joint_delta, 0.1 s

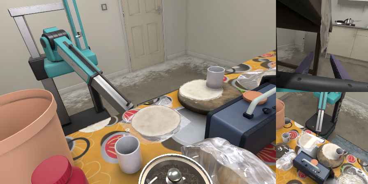R joints -27 52 279 -79 -101 129, 667 21 577, 20 -98 -2, -98 -20 0, 59. Torso joints 552. Camera 1330 -21 1246, -79 35 -50, 47 88 -12

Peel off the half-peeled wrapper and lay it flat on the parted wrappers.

R519499491496517495493
